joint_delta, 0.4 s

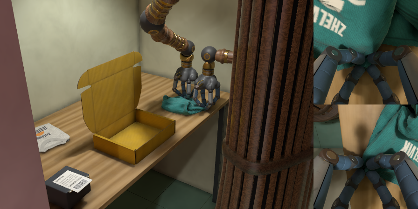R joints 80 20 -116 99 17 -89 54, 482 -123 22, 1 1 -100, 96 -28 1, 15, tips 0 -20 173, 15 0 171, 0 15 171, -16 0 171. L joints 0 55 -102 54 66 -62 -44, 643 -97 17, 0 1 -100, 29 96 0, 14, tips 0 18 173, 16 1 172, 0 -15 171, -15 1 171. Torso joints 594. Base. Camera -875 864 829, 80 -41 -43, -46 -89 -1

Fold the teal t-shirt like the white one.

R498499501495499502499508t500497502i505500504m500505504r495500504 L497497501494499504497513t500506504i506499504m500492505r493500505 B500500500
